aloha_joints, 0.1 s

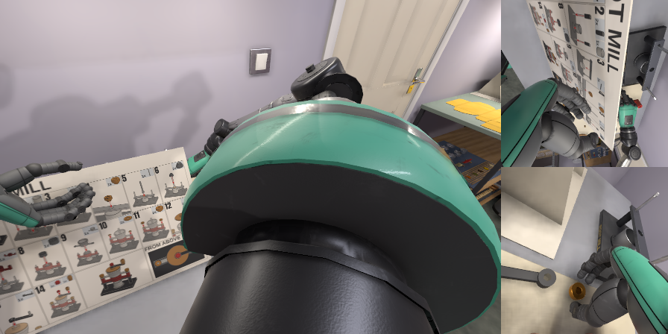R joints 47 95 -83 79 152 -40 -88, 345 -565 33, -1 0 -100, 83 55 0, 36, tips 15 21 124, 24 72 125, 6 72 125, -10 40 66, -22 39 60. L joints 82 -4 -75 66 103 -68 140, 419 -286 283, -27 -95 -17, 1 -18 98, 30, tips 15 -24 124, 21 -69 126, 4 -69 125, -12 -70 122, -28 -72 109. Torso joints 336. Base. Head -73 38. Camera 44 -83 565, 20 -76 -62, -96 -29 4
[1.428, -0.071, -1.306, 1.154, 1.801, -1.185, 2.442, 0.31, 0.015, -0.024, 0.124, 0.021, -0.069, 0.126, 0.004, -0.069, 0.125, -0.012, -0.070, 0.122, -0.028, -0.072, 0.109, 0.816, 1.662, -1.448, 1.378, 2.645, -0.706, -1.538, 0.37, 0.015, 0.021, 0.124, 0.024, 0.072, 0.125, 0.006, 0.072, 0.125, -0.010, 0.040, 0.066, -0.022, 0.039, 0.060, 0.336, 0.000, 0.000, 0.000, -1.279, 0.660]

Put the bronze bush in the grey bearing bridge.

[1.428, -0.071, -1.306, 1.155, 1.801, -1.185, 2.443, 0.31, 0.015, -0.024, 0.124, 0.021, -0.068, 0.125, 0.004, -0.069, 0.125, -0.012, -0.070, 0.122, -0.027, -0.072, 0.109, 0.814, 1.656, -1.453, 1.373, 2.652, -0.701, -1.547, 0.37, 0.015, 0.021, 0.124, 0.024, 0.072, 0.125, 0.006, 0.072, 0.125, -0.010, 0.041, 0.066, -0.021, 0.039, 0.060, 0.336, 0.000, 0.000, 0.000, -1.278, 0.660]
